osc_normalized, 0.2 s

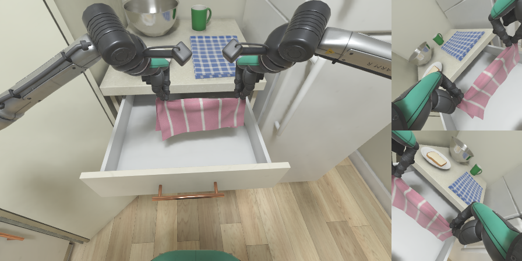R 509 -123 191, 0 0 -100, 98 21 0, 0, tips 14 41 122, 25 48 125, 5 53 124, -10 43 56, -22 42 51. L 501 87 191, 1 0 -100, -98 21 -1, 0, tips 16 -44 122, 24 -47 125, 5 -48 123, -10 -43 56, -22 -42 51. Base. Head 0 44. Camera 132 0 498, 63 0 -77, 0 -100 0

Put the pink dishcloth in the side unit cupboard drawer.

[-0.035, 0.033, -0.078, 0.001, 0.000, 0.012, 1.00, 0.000, 0.000, 0.000, 0.000, 0.000, 0.000, 0.000, 0.000, 0.000, 0.000, 0.000, 0.000, 0.000, 0.000, 0.000, -0.039, 0.030, -0.081, 0.000, 0.000, 0.007, 0.99, 0.000, 0.000, 0.000, 0.000, 0.000, 0.000, 0.000, 0.000, 0.000, 0.000, 0.000, 0.000, 0.000, 0.000, 0.000, 0.000, 0.000, 0.000, 0.000, 0.000]
